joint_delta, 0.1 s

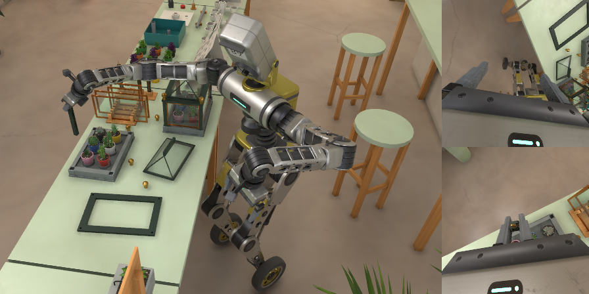R joints 80 49 -61 66 -141 92 67, 595 -505 273, 30 -53 -79, -87 -49 0, 16. L joints -35 117 51 83 -54 100 -162, 420 375 382, 0 -26 -97, 0 -97 26, 110. Torso joints 399. Base. Camera 994 979 1315, -48 -58 -66, -79 61 4

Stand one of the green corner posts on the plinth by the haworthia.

R505429488438496447458484 B500500500
